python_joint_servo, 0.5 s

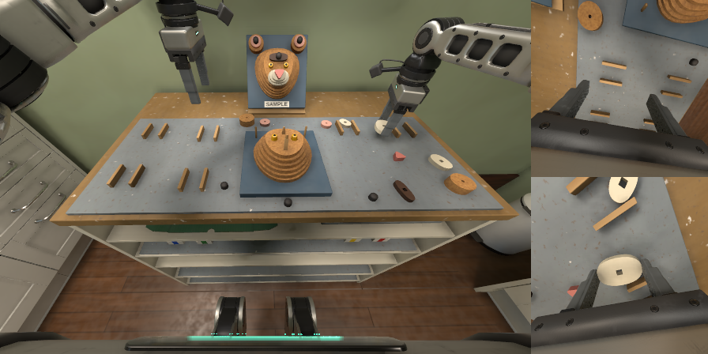R joints 99 40 -106 53 101 -86 -60, 575 -355 49, 0 0 -100, 95 -30 0, 64. L joints 99 22 -79 58 90 -107 -52, 560 160 160, 0 0 -100, -100 0 0, 90. Torso joints 343. Base. Head 0 50. Camera 117 0 352, 64 0 -77, 0 -100 0
right.servo_j([1.735, 0.691, -1.846, 0.933, 1.770, -1.508, -1.046])
right.gripper.move(0.064)
left.servo_j([1.729, 0.376, -1.375, 1.019, 1.567, -1.864, -0.914])
left.gripper.move(0.090)
torso.move(0.343)
base.move(0.000, 0.000, 0.000)
head.move(0.001, 0.872)

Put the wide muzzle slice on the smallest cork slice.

right.servo_j([1.939, 0.697, -1.876, 1.355, 1.860, -1.569, -0.215])
right.gripper.move(0.055)
left.servo_j([1.732, 0.375, -1.374, 1.016, 1.568, -1.866, -0.916])
torso.move(0.342)
